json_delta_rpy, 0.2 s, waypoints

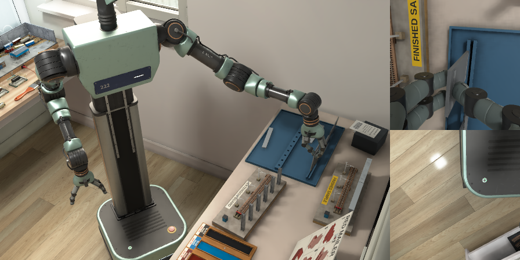R 99 -240 670, 0 0 -100, -1 100 0, 126, tips 0 -75 146, 12 74 147, -12 74 147. L 560 621 909, 19 12 -97, -82 -52 -22, 0, tips 0 5 143, 12 -11 147, -12 -12 148. Base. Camera 1527 -369 2139, -70 33 -64, 46 89 -4

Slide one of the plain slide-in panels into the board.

{"right": {"position": {"x": -0.1, "y": -0.2, "z": -0.1}, "rotation": {"roll": 0.1, "pitch": -0.1, "yaw": 0.0}}, "left": {"position": {"x": 4.1, "y": -23.0, "z": 37.4}, "rotation": {"roll": -0.1, "pitch": 0.0, "yaw": -0.5}, "thumb": {"thumb_x": 0.0, "thumb_y": -4.0, "thumb_z": -2.6}, "index": {"index_x": 0.0, "index_y": 5.8, "index_z": -2.0}, "middle": {"middle_x": 0.0, "middle_y": 6.3, "middle_z": -2.0}}, "base": {"forward": -0.1, "left": 0.1, "turn_left": 0.0}}
